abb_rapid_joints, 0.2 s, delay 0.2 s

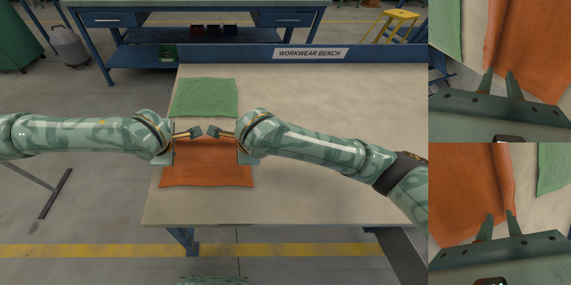R joints 69 27 -71 122 78 -126 32, 497 -79 855, 52 2 -86, 86 1 52, 28. L joints 88 38 -91 127 78 -108 35, 493 125 856, 52 1 -86, -86 0 -52, 28. Torso joints 238. Base. Head 0 52. Camera 186 0 1265, 62 0 -78, 0 -100 0
T_ROB_R: MoveAbsJ [68.8,27.2,-71.1,122.0,78.4,-126.4,32.1], vmax, fine, tool0;
T_ROB_R: g_MoveTo 28.2;
T_ROB_L: MoveAbsJ [88.0,37.8,-91.5,126.6,78.2,-108.1,34.7], vmax, fine, tool0;
T_ROB_L: g_MoveTo 28.5;
Set_torso [237.8];
Set_base [0.0,0.0,0.0];
Set_head [-0.1,51.5];

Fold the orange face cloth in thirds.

T_ROB_R: MoveAbsJ [72.1,27.7,-71.4,122.9,93.5,-130.2,38.1], vmax, fine, tool0;
T_ROB_L: MoveAbsJ [91.0,37.6,-90.7,126.8,91.8,-109.2,35.0], vmax, fine, tool0;
